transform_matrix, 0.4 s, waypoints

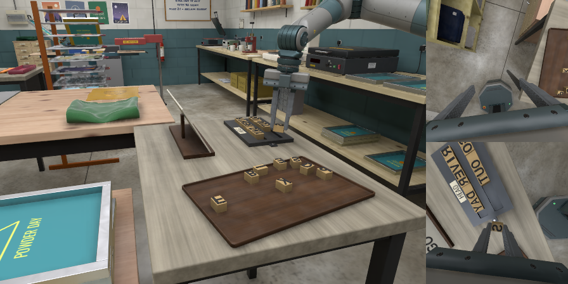R 307 -657 73, 8 -3 -100, -51 86 -7, 31. L 565 -98 219, 0 0 -100, 0 -100 0, 128. Base. Camera 1047 -86 361, -59 -72 -35, -77 64 -1
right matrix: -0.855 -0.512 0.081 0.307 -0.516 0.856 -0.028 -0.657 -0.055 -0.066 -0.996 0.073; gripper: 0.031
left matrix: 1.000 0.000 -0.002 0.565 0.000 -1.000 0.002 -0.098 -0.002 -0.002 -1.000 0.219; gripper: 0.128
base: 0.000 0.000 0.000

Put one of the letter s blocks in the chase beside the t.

right matrix: -0.462 -0.880 0.109 0.248 -0.887 0.460 -0.044 -0.740 -0.012 -0.117 -0.993 0.059; gripper: 0.001
left matrix: 1.000 0.000 -0.001 0.564 0.000 -1.000 0.001 -0.098 -0.001 -0.001 -1.000 0.219
base: -0.001 0.000 0.000
